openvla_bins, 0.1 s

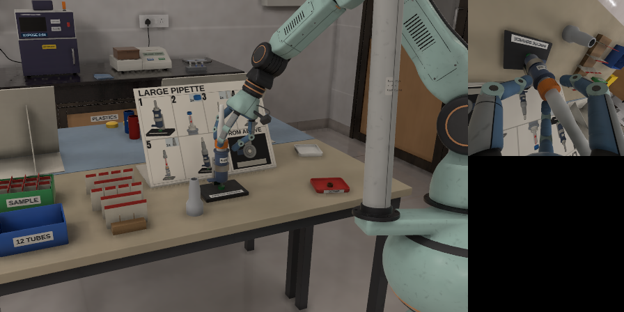R -25 -40 1268, -47 85 22, -86 -39 -33, 51, tips 0 -34 146, 29 17 146, -29 17 146. Base. Camera 555, 1 -94 -35

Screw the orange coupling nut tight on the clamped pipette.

127 128 129 129 88 113 92 128 128 128 128 128 128 128 128 128 128 128 128
